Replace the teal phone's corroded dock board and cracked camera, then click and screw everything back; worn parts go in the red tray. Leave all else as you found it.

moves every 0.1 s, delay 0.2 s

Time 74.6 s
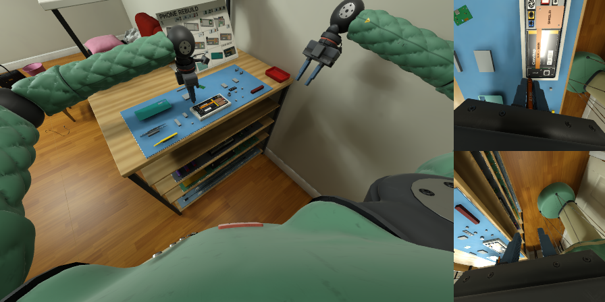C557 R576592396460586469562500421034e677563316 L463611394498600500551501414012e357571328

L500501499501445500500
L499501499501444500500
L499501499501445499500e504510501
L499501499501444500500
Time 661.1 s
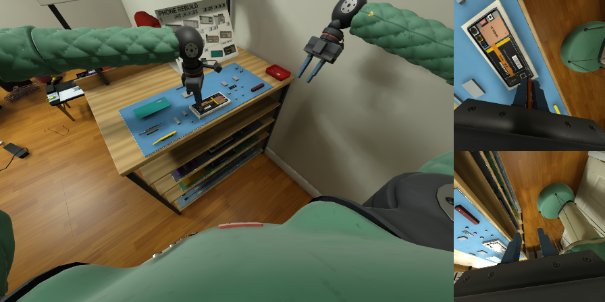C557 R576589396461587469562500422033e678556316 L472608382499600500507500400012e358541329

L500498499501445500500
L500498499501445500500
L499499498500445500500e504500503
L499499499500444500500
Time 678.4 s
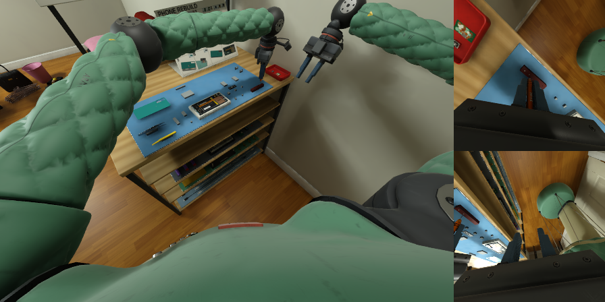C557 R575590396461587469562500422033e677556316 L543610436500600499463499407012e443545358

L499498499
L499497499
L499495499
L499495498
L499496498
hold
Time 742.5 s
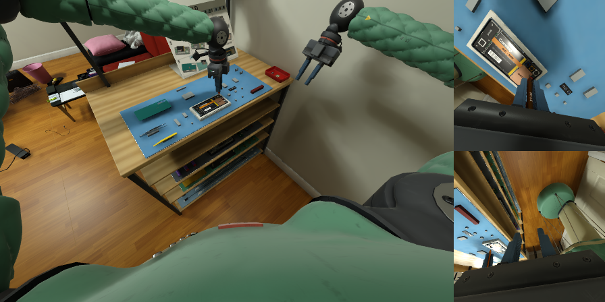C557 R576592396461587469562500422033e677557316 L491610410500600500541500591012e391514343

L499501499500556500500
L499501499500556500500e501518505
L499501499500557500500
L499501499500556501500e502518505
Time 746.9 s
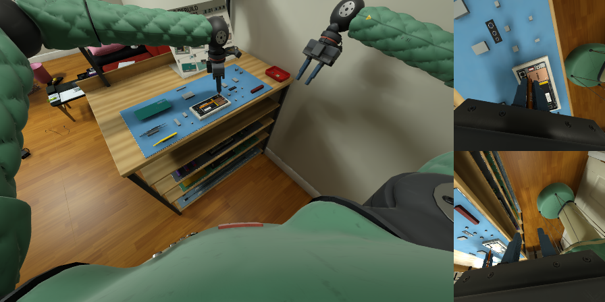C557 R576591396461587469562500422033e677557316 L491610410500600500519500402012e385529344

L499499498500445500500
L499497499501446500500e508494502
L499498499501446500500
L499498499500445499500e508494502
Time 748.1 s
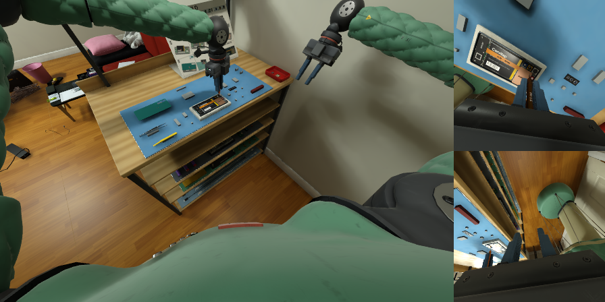C557 R576591396461587469562500422033e677557316 L491610410500600500546501589012e391514343

L500498498500465499500
L500498499500482500500
L499499499500493500500
hold
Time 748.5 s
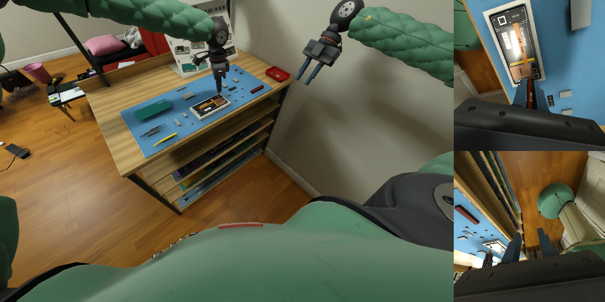C557 R576592396461587469562500422033e677557316 L491610410500600500478500598012e393508342

hold
hold
L500500498500501500500
L500502498500506500500
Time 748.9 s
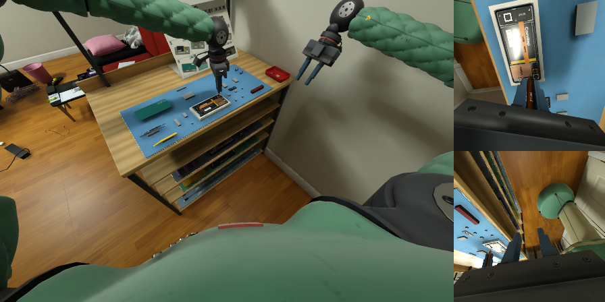C557 R576592396461587469562500422033e677557316 L491610410500600500472500596012e394508342

L499501499500524500500
L499500499500543500500e499520506
L499500499500552500500
L499500499500556500500e499521506
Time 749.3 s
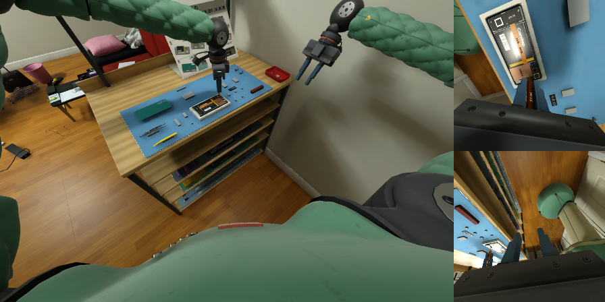C557 R576592396461587469562500422033e677557316 L491610410500600500496500600012e393510343

L499500499500555499500
L499500499500556499500e498520505
L499500499500556500500
L499500499500556500500e500519505
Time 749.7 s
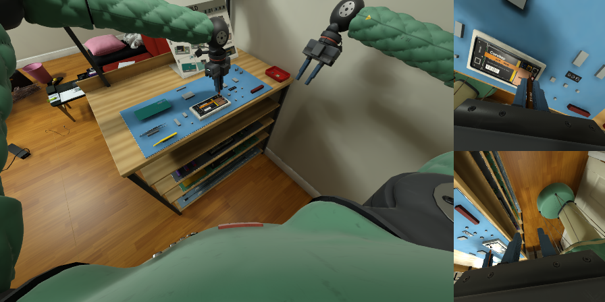C557 R576592396461587469562500422033e677557316 L491610410500600500570500572012e390516343

L499500499500555500500
L499500499500555500500e502518505
L500500498500556500500
L500500498500555500500e501517504
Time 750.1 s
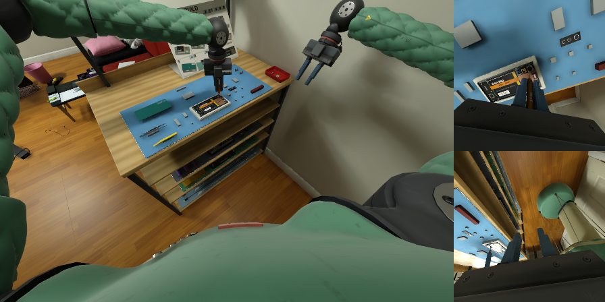C557 R576592396461587469562500422033e677557316 L491610410500600500600500497012e387522344

L499500499500555500500
L499500499500554500500e502516504
L499500499500554500500e503514504
L500500499500555500500e504513504
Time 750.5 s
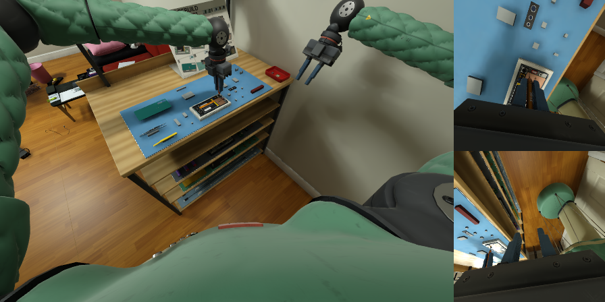C557 R576592396461587469562500422033e677557316 L491610410500600500566500425012e386527344

L500500499500556500500
L500500499500556499500e504513504
L499500499500555499500
L499500499500554500500e502514503
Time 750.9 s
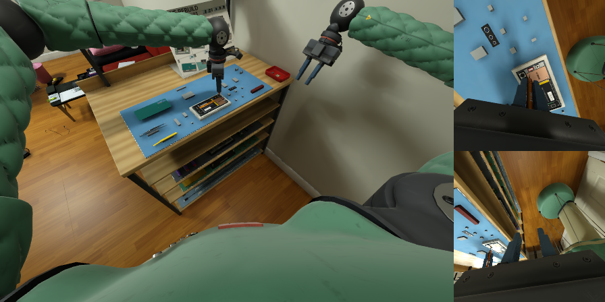C557 R576591396461587469562500422033e677557316 L491610410499600500489500401012e385530345

L499500498500555500500e505511504
L500500498500555500500
L500500498500555500500e503513503
L500500498500555500500e504510503
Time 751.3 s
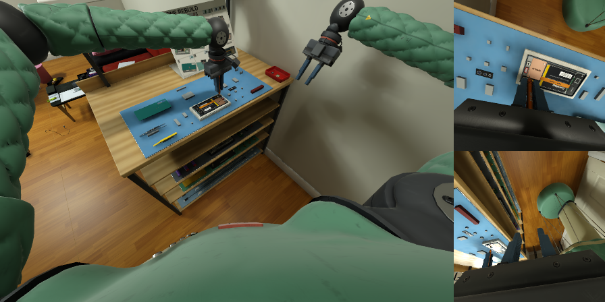C557 R576592396461587469562500422033e677557316 L491610410500600500420500439012e384533345

L499500499500555500500
L499500498500556500500e504511503
L499500498500556500500
L500500498500552500500e506510504
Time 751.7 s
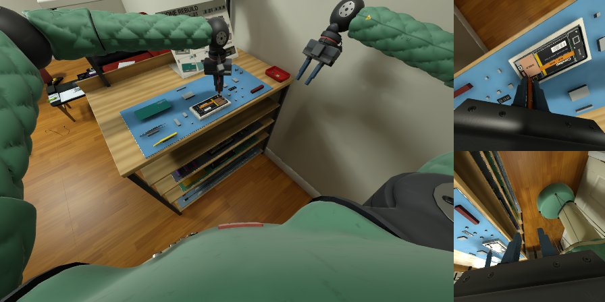C557 R576592396461587469562500422033e677557316 L491610410500600500402500518012e384536345

L500500499499538500500
L500500499499524500500
L499500498500511499500
hold
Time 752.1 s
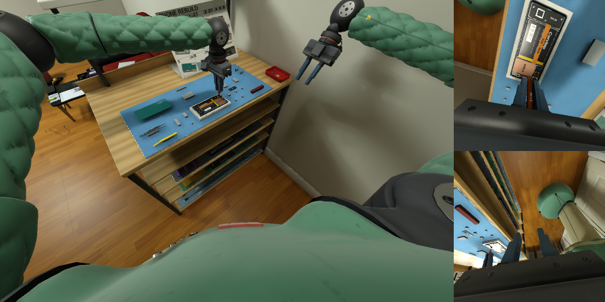C557 R576592396461587469562500422033e677557316 L492610410500600500433500574012e384538345

L499500498500500500500
hold
hold
L500498499500496500500
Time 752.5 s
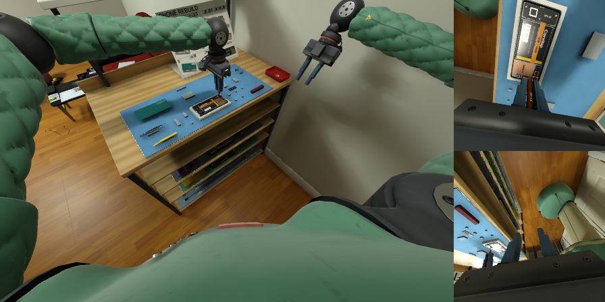C557 R576592396461587469562500422033e677557316 L491610410500600500437500578012e383539345

L500497499500489500500
L499496499500471500500e507498503
L499497498500454500500e507497503
L500497498500447500500e507498503
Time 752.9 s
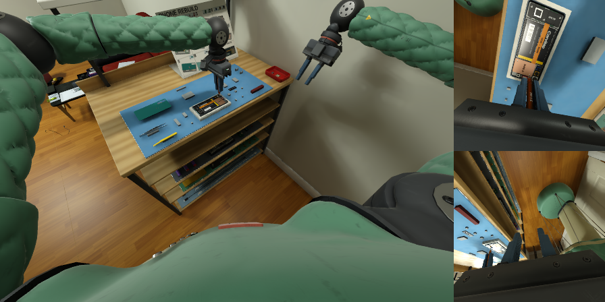C557 R576592396461587469562500422033e677557316 L492610410500600500428500570012e383539345

L500498499500446500500
L499498499500446500500e507498503
L499499499500446500500
L499498499500446500500e507498503
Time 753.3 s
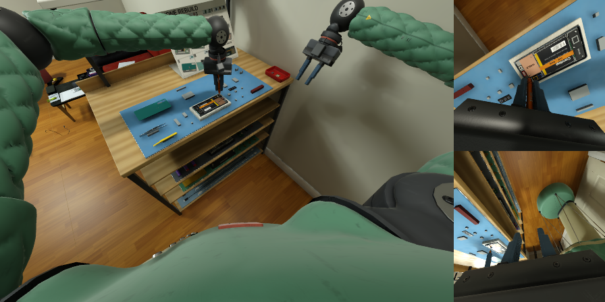C557 R576592396461587469562500422033e677557316 L492610410500600500400500497012e384536345

L500499499500446500500e508496503
L500498499501445500500
L499498499500445500500e506497502
L499498499500446499500
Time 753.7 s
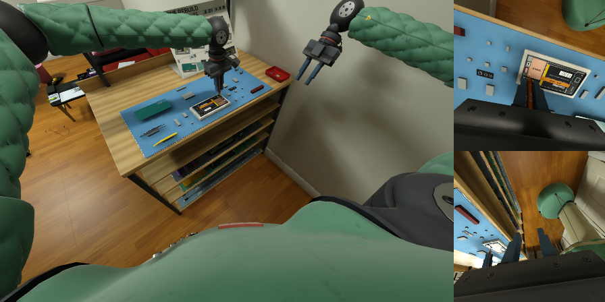C557 R576592396461587469562500422033e677557316 L492610410500600500434500425012e384533345

L499498499500446500500e506497502
L499499498500446500500e508496503
L499498499500445500500
L499498499500446500500e509495503
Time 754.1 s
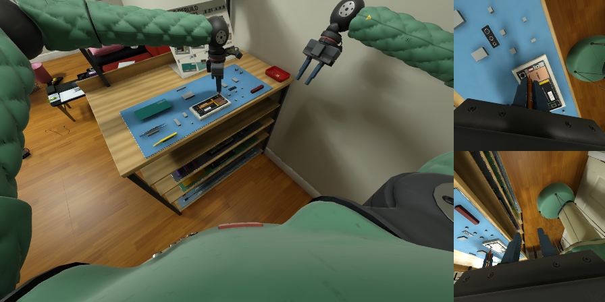C557 R576592396461587469562500422033e677557316 L491610410500600500509500400012e385530344

L499499498500446500500
L499498498500444500500e508494502
L499498499500445499500
L499498499500446499500e508493502
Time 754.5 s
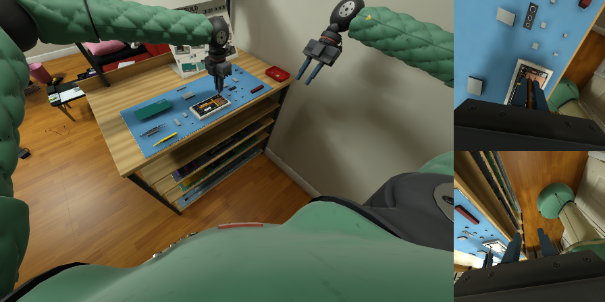C557 R576592396461587469562500422033e677557316 L491610410500600500579500439012e386526344

L499499499500446500500
L500497499500446500500e510494503
L500498498500445500500
L500498498500446500500e510492502
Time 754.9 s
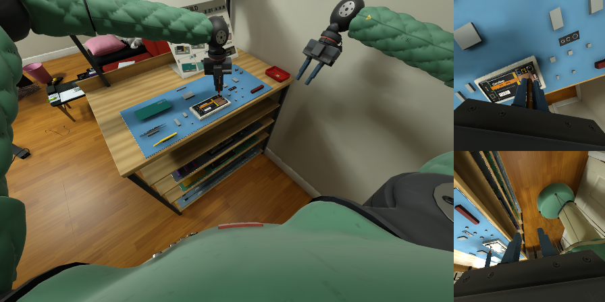C557 R576592396461587469562500422033e677557316 L491610410500600500599500517012e388521344

L499499498500445500500
L500498499500446500500e512490502
L499499499500446500500
L499497499501446500500e513490502
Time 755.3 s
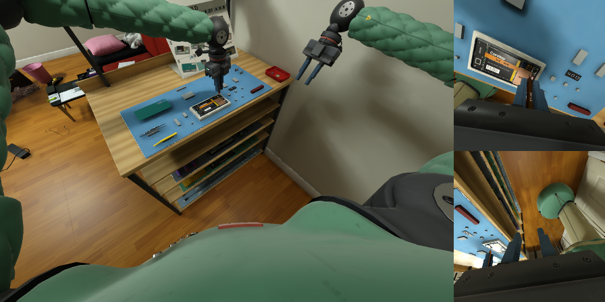C557 R576592396461587469562500422033e677557316 L491610410500600500555500583012e390516343

L499499499501449500500
L500498499500465500500e511495502
L499498498500482500500
hold
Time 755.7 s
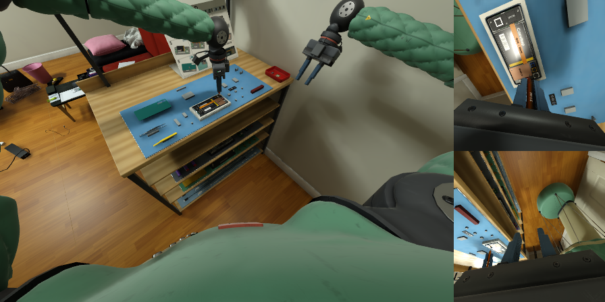C557 R576592396461587469562500422033e677557316 L491610410500600500482500598012e393509342

L499498499
hold
hold
L500501499
L500503498500505500500
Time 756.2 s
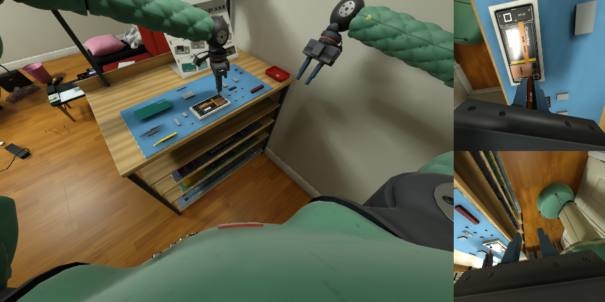C557 R576591396461587469562500422033e677557316 L491609410500600500473500596012e394507342

L499502498500524500500
L499501498500544499500e497521506
L499501499499553500500
L499501499500555500500e498524507
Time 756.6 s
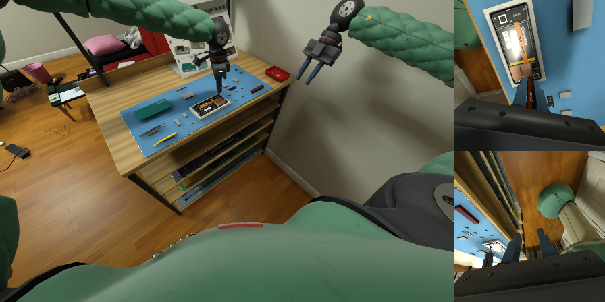C557 R576591396461587469562500422033e677557316 L491610410499600501488499599012e393509343

L499501499500555500500e498522506
L499501499500556500500
L499501499500554500500e499520505
L499501499500556499500
